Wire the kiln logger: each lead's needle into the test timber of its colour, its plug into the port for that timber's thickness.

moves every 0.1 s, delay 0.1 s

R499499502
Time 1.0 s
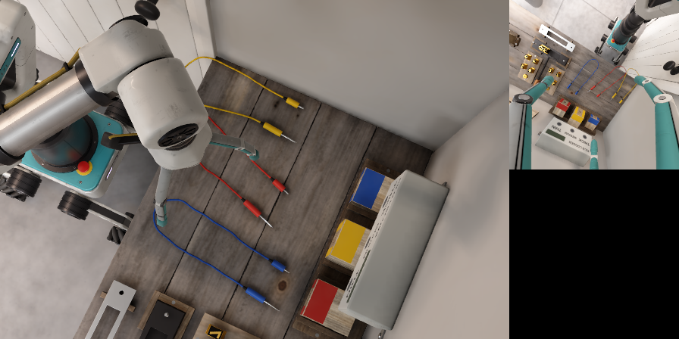C579 R480748302500600500539500592175t500404700i583548700m417548700e397710285

B505500500
B519500500
B535500500
B545500500
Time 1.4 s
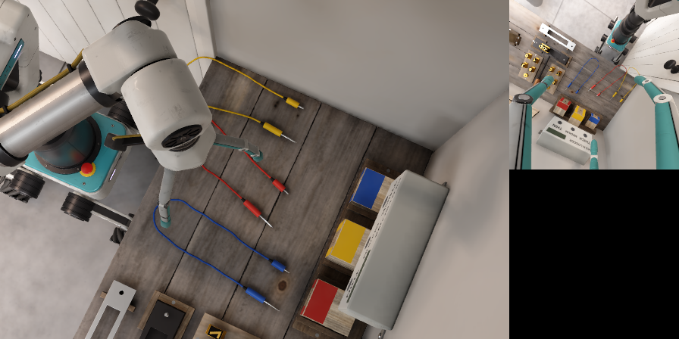C579 R483747301501600500539500592175t500404700i583548700m417548700e400710284

B544500500
B535500500
B519500500
hold
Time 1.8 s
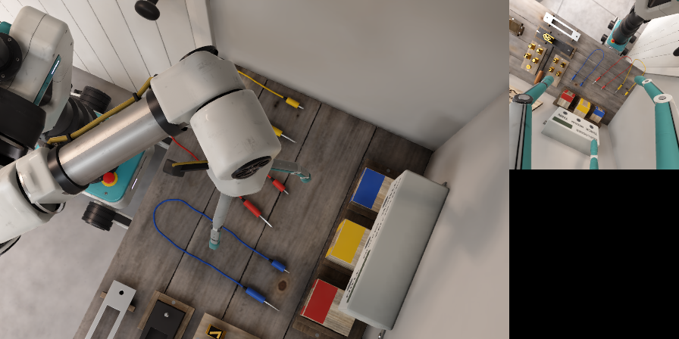C579 R501748294500600501539500592175t500404700i583548700m417548700e417710277

hold
hold
hold
hold
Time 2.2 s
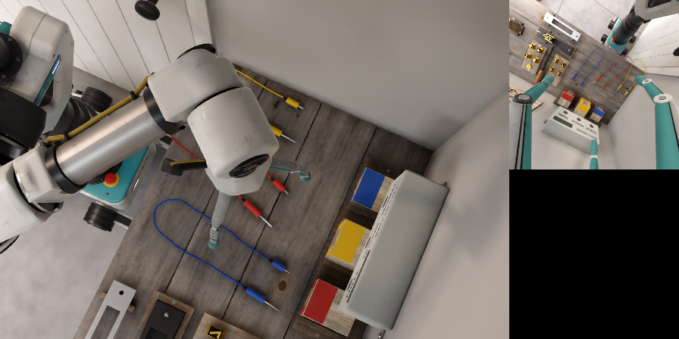C579 R500748294500600500539500592175t500404700i583548700m417548700e417710277

hold
hold
hold
hold
R499510504500501500500t500504500i496498500m504498500e499504489
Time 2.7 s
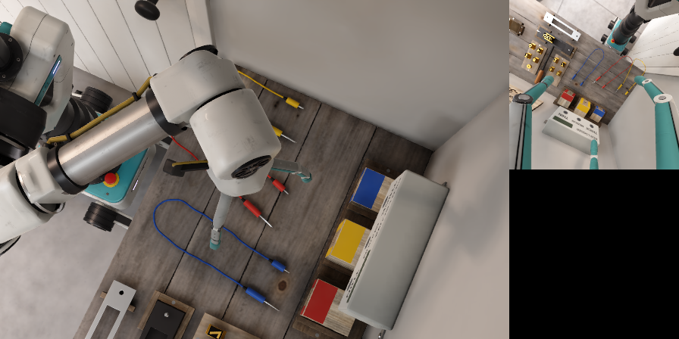C579 R500748294500600500539500592175t500404700i583548700m417548700e417710277

R498522507499502499500t500510500i491495500m509495500e498507480
R498536510499505498500t500512500i490494500m510494500e496511470
R497544511498506497500t500511500i491494500m509495500e498514465
R497551513498509497500t500511500i491495500m509495500e501519460
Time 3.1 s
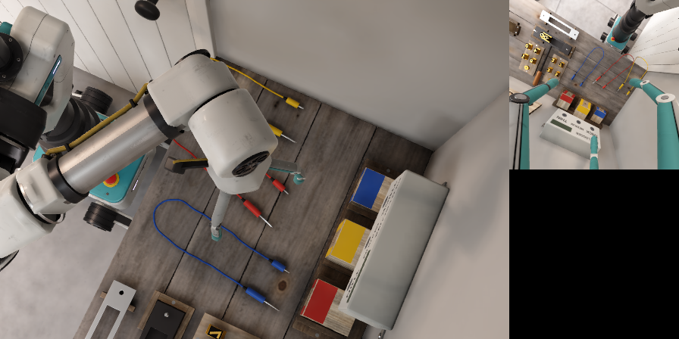C579 R500758296502600499543500590152t500417700i572541700m428541700e416713269

R496555514497510496500t500511500i490495500m509495500e506525458
R497559514497512495500t500511500i490495500m509495500e508526462
R498560513497512495500t500511500i491494500m509494500e510527467
R497559513497512495500t500511500i491494500m510494500e508521476
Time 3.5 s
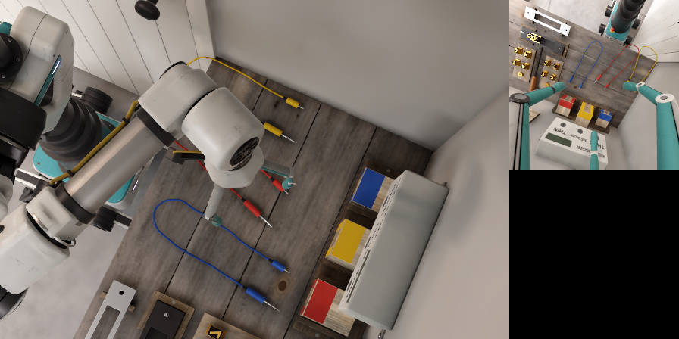C579 R499778300506600494555501584124t500432700i559534700m440535700e418721256

R497559513497512495500t500511500i490494500m510494500e506514485
R497560511497511496500t500511500i490495500m510495500e505509491
R498559510498510496500t500511500i490495500m510494500e506507495
R498556508498508497500t500511500i490494500m510494500e508507496
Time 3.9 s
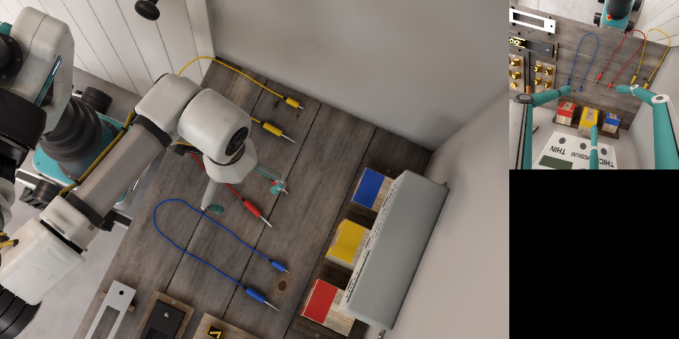C579 R499799303510599490566501575094t500447700i547527700m453527700e420725253

R499551506499506497500t500512500i490494500m510494500e509508497
R498543505t500512500i490494500m510494500e510509496
R499535504t500512500i489494500m511494500e509509496
R499522503500500500500t500512500i489494500m511494500
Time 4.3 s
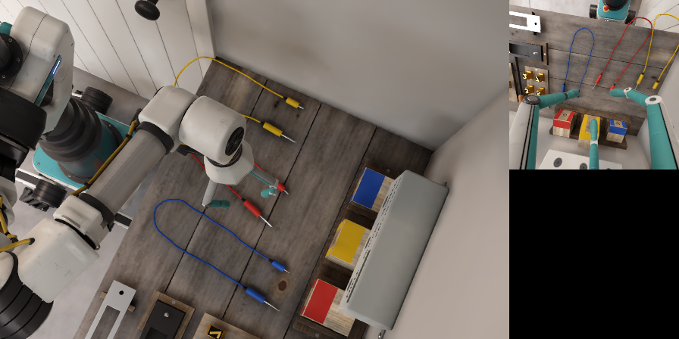C579 R498816305512599488570500572064t500463700i534519700m466519700e423727253

Rt500513500i489494500m511494500
Rt500512500i489494500m511494500
Rt500506500i495497500m505497500
Rt500503500i495497500m505497500
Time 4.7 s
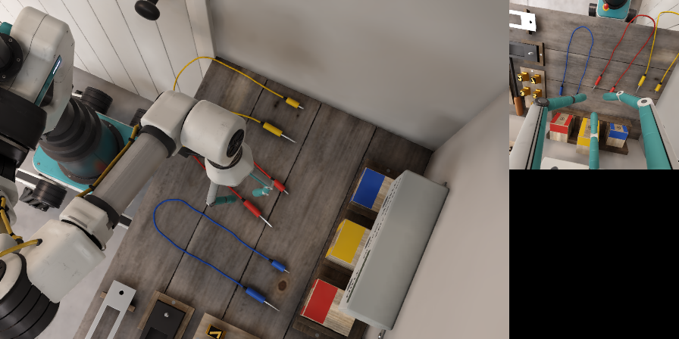C579 R498819305512599488570500572034t500478700i521512700m479512700e424727252

Rt500505499i495497499m505497499
Rt500510497i488493496m512493496
R499498502t500499500i500499500m501500500
R499498503i503502501
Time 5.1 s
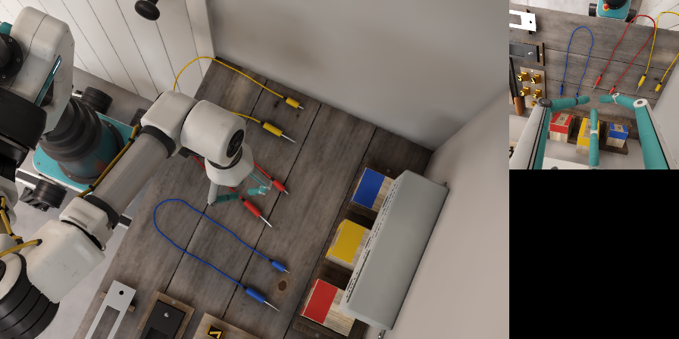C579 R498819305512599488570500572017t500485698i513507698m487507698e424727252

hold
Rt500499500
Rm499500500
R500499501
hold
R500505502
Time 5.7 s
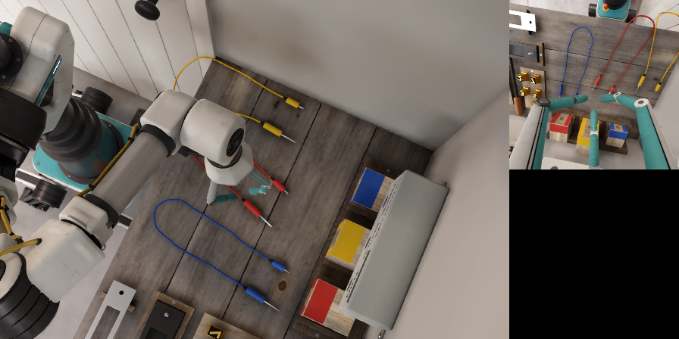C579 R498818305512599488570500572028t500479699i517511699m482510700e424727253

R499516502
R499530503
R499541504e514512497
R499549504500499499500e517514498
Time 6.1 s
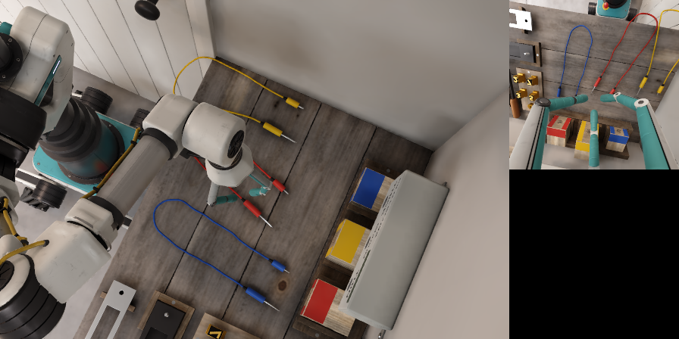C579 R498827306512599488570500572028t500479699i517511699m482510700e427730252

R499555505e520516499
R498557505e522519499
R498556504500499500500e524521500
R499550504e522520500
